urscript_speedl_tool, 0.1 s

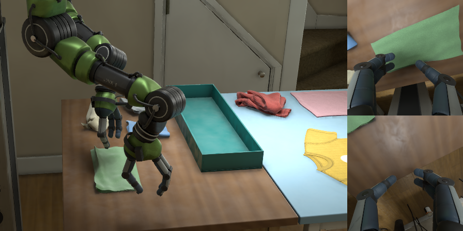R -34 691 1158, 17 99 4, 97 -16 -16, 37, tips 0 -27 145, 12 26 146, -12 26 146. L -161 698 1444, 10 99 6, -25 9 -96, 44, tips 0 31 145, 12 -30 146, -12 -30 146. Base. Camera 788, 1 39 92, 100 -4 0

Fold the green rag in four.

speedl(in_tool([0.000, 0.000, 0.000, 0.00, 0.00, 0.00]), a=5) # right
rq_move(181) # right
set_thumb([0.000, 0.000, 0.000]) # right
set_index([0.000, 0.000, 0.000]) # right
set_middle([0.000, 0.000, 0.000]) # right
speedl(in_tool([0.034, 0.035, 0.023, -0.08, -0.22, -0.70]), a=5) # left
rq_move(167) # left
set_thumb([0.000, 0.000, 0.000]) # left
set_index([0.000, 0.000, 0.000]) # left
set_middle([0.000, 0.000, 0.000]) # left
set_base([0.000, 0.000, 0.00])
